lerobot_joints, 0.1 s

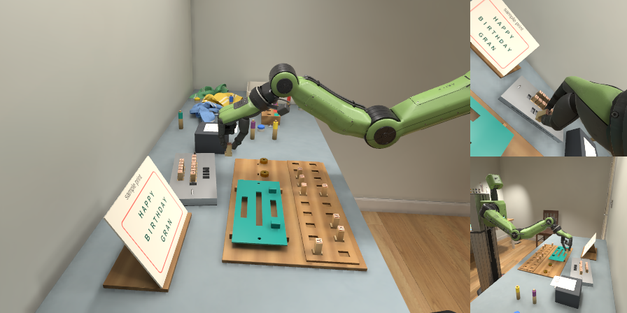R joints 55 15 64 -76 -5, 737 -339 132, 9 -23 -97, 99 -12 12, 2, tips 15 34 124, 16 56 126, 6 45 63, -10 43 56. Torso joints 616. Base. Camera 881 472 482, -18 -89 -42, -98 18 3
{"j1.pos": 55.2, "j2.pos": 15.0, "j3.pos": 64.3, "j4.pos": -75.5, "j5.pos": -5.4, "grip.pos": 2, "thumb_x.pos": 15.2, "thumb_y.pos": 34.0, "thumb_z.pos": 124.0, "index_x.pos": 16.3, "index_y.pos": 56.5, "index_z.pos": 125.6, "middle_x.pos": 6.3, "middle_y.pos": 44.9, "middle_z.pos": 63.1, "ring_x.pos": -9.9, "ring_y.pos": 42.8, "ring_z.pos": 55.7, "t1.pos": 616.2, "forward.pos": 0.0, "left.pos": 0.0, "turn_left.pos": 0.0}

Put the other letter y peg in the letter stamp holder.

{"j1.pos": 54.8, "j2.pos": 15.1, "j3.pos": 65.1, "j4.pos": -75.9, "j5.pos": -5.3, "grip.pos": 1, "thumb_x.pos": 18.2, "thumb_y.pos": 48.0, "thumb_z.pos": 120.0, "index_x.pos": 19.0, "index_y.pos": 42.4, "index_z.pos": 120.5, "middle_x.pos": 6.3, "middle_y.pos": 45.0, "middle_z.pos": 63.1, "ring_x.pos": -9.9, "ring_y.pos": 42.8, "ring_z.pos": 55.7, "t1.pos": 616.2, "forward.pos": 48.3, "left.pos": 0.4, "turn_left.pos": 1.2}
